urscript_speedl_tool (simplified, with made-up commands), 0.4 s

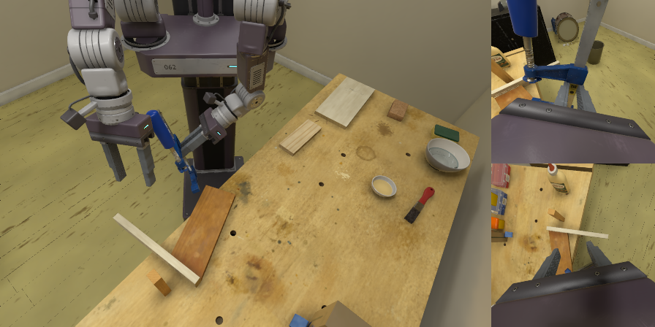R -213 492 324, 5 95 -31, -97 12 22, 62. L -153 616 507, -75 56 -36, -25 26 93, 19. Camera 776, 5 80 60, 100 -6 0

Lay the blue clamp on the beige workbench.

right: speedl(in_tool([0.002, -0.003, 0.001, 0.00, 0.00, 0.02]), a=5)
right: rq_move(111)
left: speedl(in_tool([-0.133, -0.113, -0.117, -0.27, -0.31, 0.59]), a=5)
left: rq_move(255)
